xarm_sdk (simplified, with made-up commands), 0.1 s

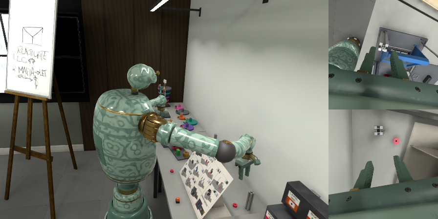R 539 -398 192, 5 -9 -99, -100 -6 -4, 44. L 493 481 172, -1 0 -100, 98 -18 -1, 32. Base. Camera -352 -987 919, 48 81 -35, 87 -50 4
right.set_servo_cartesian([538.6, -398.0, 191.7, -177.5, -5.2, -87.0])
right.set_gripper_position(339)
left.set_servo_cartesian([493.3, 481.1, 171.6, -179.5, -0.1, 79.8])
left.set_gripper_position(247)
base.move(0.0, 0.0, 0.0)

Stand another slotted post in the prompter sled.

right.set_servo_cartesian([543.6, -434.5, 172.2, -178.8, -1.8, -94.9])
left.set_servo_cartesian([493.3, 481.2, 171.4, -179.5, -0.1, 79.8])
base.move(-0.1, 0.2, 0.0)
